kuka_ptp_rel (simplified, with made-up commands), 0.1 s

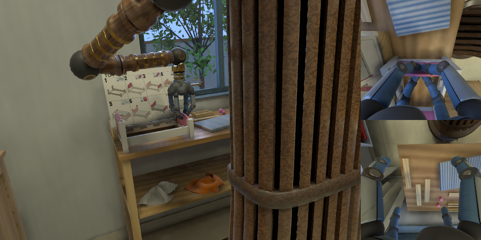R joints 80 75 -94 125 75 -96 2, 519 -398 942, 0 0 -100, 73 68 0, 195, tips 0 -110 179, 109 0 179, 0 109 179, -109 0 179. L joints 40 67 -101 120 64 -92 126, 519 70 851, 0 0 -100, -71 -70 0, 8, tips 0 14 177, 13 2 177, -1 -14 178, -14 -2 177. Torso joints 339. Base. Camera -561 496 1144, 90 -34 -26, -38 -92 -8

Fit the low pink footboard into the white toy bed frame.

L: PTP_REL {A1 0.03, A2 -0.05, A3 -0.07, A4 -0.01, A5 -0.08, A6 0.04, A7 -0.01}
L: GRIP(9.2)
L: SET_thumb({thumb_x 3.0, thumb_y 17.6, thumb_z 10.8})
L: SET_index({index_x 20.1, index_y 14.3, index_z 12.7})
L: SET_middle({middle_x -12.9, middle_y -21.1, middle_z 13.8})
L: SET_ring({ring_x -18.9, ring_y -13.6, ring_z 11.6})
